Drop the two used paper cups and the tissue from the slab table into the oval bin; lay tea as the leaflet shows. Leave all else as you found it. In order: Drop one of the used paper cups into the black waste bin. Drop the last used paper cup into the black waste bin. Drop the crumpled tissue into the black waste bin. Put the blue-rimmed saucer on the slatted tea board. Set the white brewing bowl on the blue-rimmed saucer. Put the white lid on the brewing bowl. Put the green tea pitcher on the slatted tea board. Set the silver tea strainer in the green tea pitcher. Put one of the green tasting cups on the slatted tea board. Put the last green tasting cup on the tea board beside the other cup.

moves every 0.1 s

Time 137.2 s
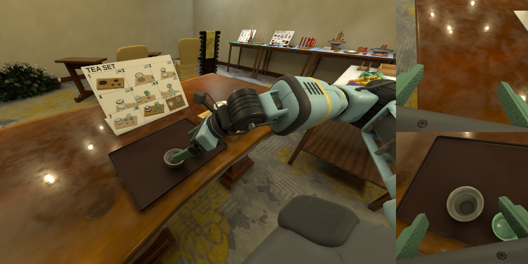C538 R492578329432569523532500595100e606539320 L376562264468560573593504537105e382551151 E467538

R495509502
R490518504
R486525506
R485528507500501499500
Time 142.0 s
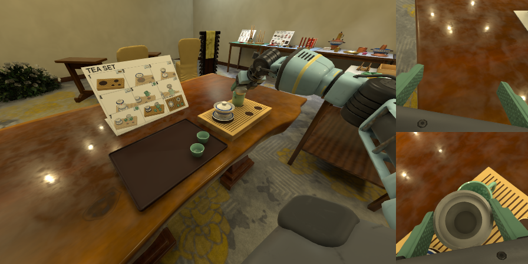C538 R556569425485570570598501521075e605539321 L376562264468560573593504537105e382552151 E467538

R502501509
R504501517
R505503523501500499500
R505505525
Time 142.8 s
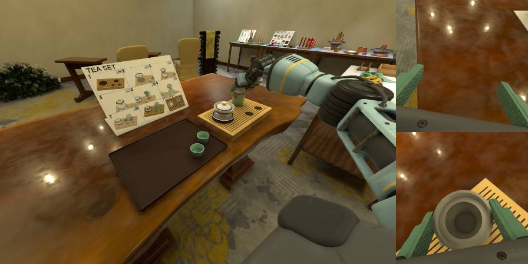C538 R559575436485570570598499521075e594541326 L376562264468560573593504537105e382552151 E467538

R500507499
hold
hold
R500500500
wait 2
R501491494
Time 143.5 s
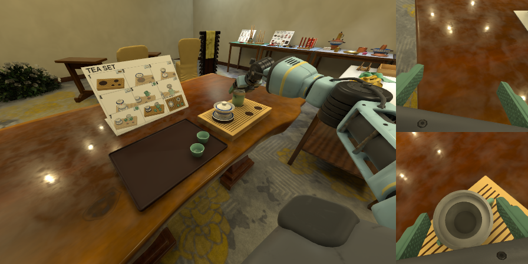C538 R559577436485570570598499521094e594542326 L376562264468560573593504537105e382552151 E467538

R503481486e517488493
R504468481e520485490
R502462477500500500482
R491472469500501500500
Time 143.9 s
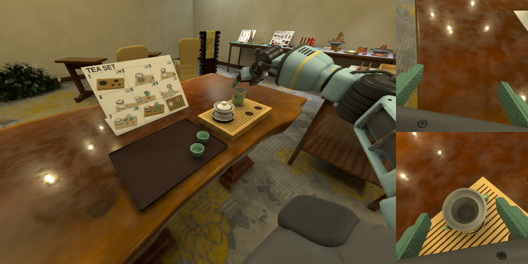C538 R560564428485569570598499521086e603537322 L376562264468560573593504537105e382552151 E467538

R479489461499502500500
R472502458499502500500
R469509457500502500500
R468513456500503500500
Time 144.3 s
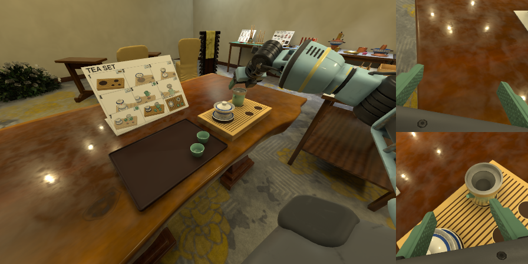C538 R549563410487569571598499518076e610537318 L376562264468560573593504537105e382552151 E467538

R467514456499503500500e501500499
R467514457499502500500e497499502
R467513457499502500500e493498504
R467513457500503500500e490498506
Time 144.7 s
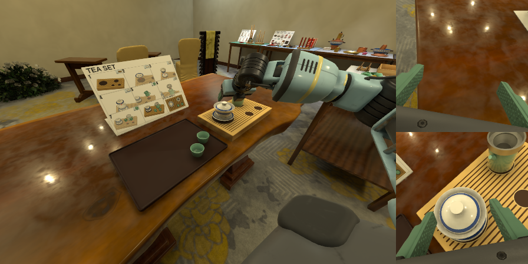C538 R535568391490570571599500514076e609537318 L376562264468560573593504537105e382552151 E467538

R468513457500503500500e486497508
R468513457499502500500
R468512458499502500500
R468513458500502500500
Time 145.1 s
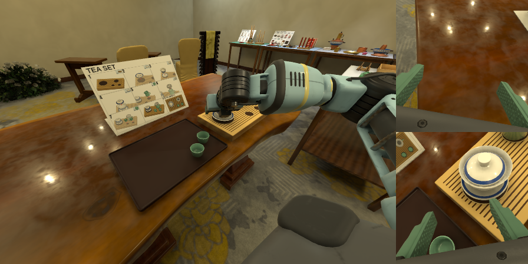C538 R521574372493570571599500510076e601536323 L376562264468560573593504537105e382552151 E467538

R469512459500502500500e469497512
R474510465500502500500e470494510
R481507475500502500500
R490504487
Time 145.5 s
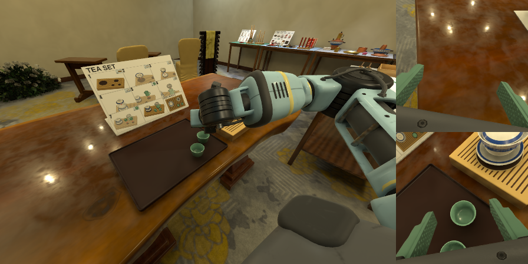C538 R509578357495569572600500507076e588535327 L376562264468560573593504537105e382552151 E467538

hold
hold
hold
R500509503
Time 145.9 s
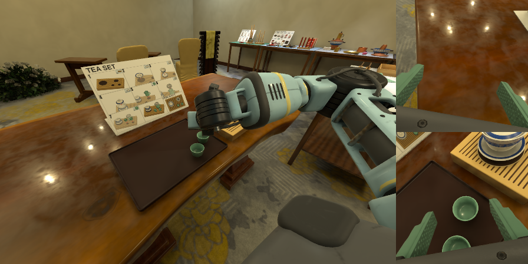C538 R509578356495570572600500507076e587535327 L376562264468560573593504537105e382552151 E467538

R500519507
R500527510
R500529512499500501500
R499526512
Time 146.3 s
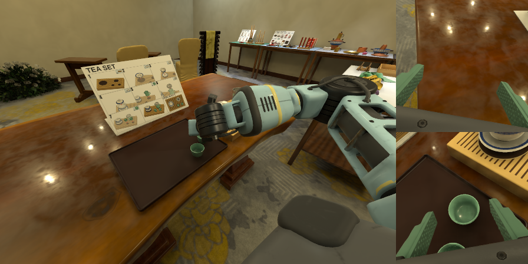C538 R509589360495570571600500507076e587540328 L376562264468560573593504537105e382552151 E467538

R499521511500500500500
R499516510
R500511509e499502500
R500506505e500499500
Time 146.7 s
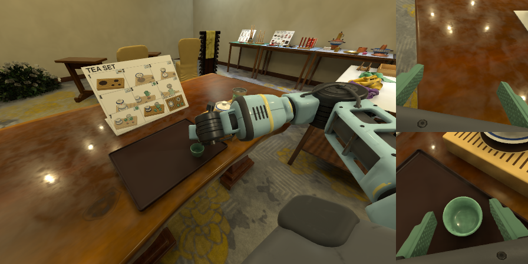C538 R508597364495570571600500507076e586544328 L376562264468560573593504537105e382552151 E467538

hold
hold
R499499500500500500460
R500500500500500500460
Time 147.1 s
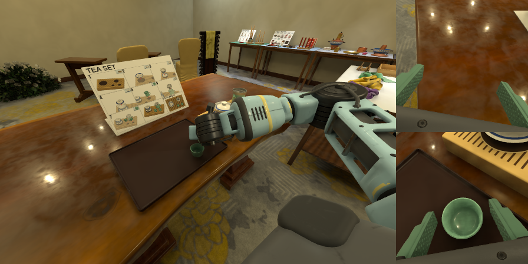C538 R508597365495570571600500507068e586543329 L376562264468560573593504537105e382552151 E467538

R500500500500500500464
hold
hold
hold
R500488499
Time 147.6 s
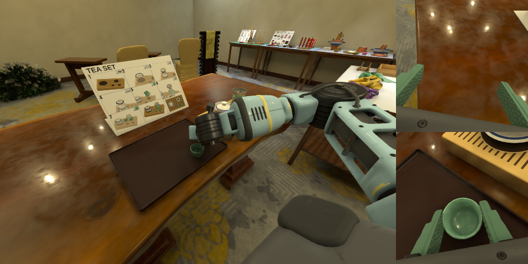C538 R508597365495570571600500507050e586543329 L376562264468560573593504537105e382552151 E467538

R500474500
R502462501
R505457503e508481496 Le500499500
R512457509e514481493
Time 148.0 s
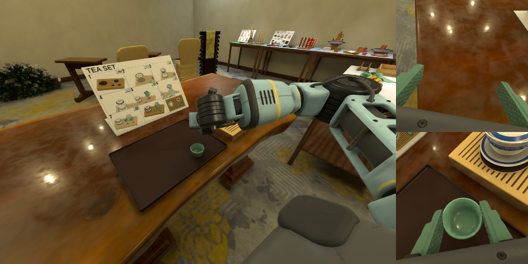C538 R509582365495570571600500507050e589537327 L376562264468560573593504537105e382552151 E467538

R521461515
R531473521
R538484526
R542492529500499500500
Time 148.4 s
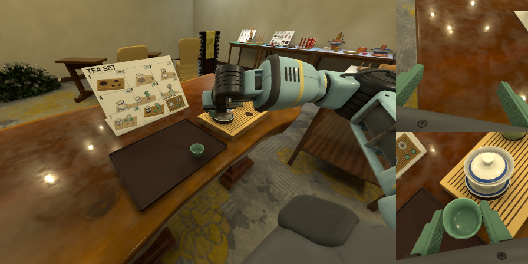C538 R522570374495570571600500507050e600535323 L376563265468560573593504537105e382552151 E467538

R543497529
R544499529
R543498529
R543498530e521504484
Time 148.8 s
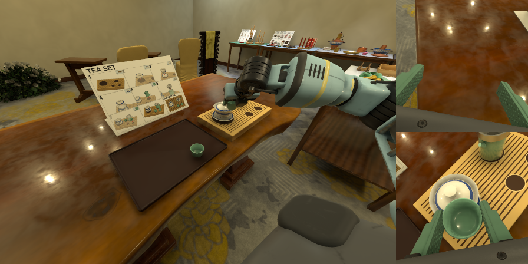C538 R541569387494570571600500508050e613539316 L376563265468560573593504537105e382552151 E467538

R543499530e519503486
R543498529501499500500
R543499529
R543502529
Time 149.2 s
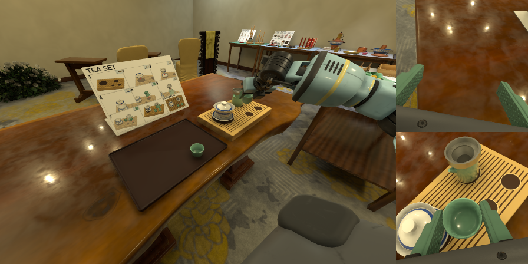C538 R560568401494570571600500509050e620541311 L376562264468560573593504537105e382552151 E467538

R542507529500500500500
R539517527
R534525523
R525526517
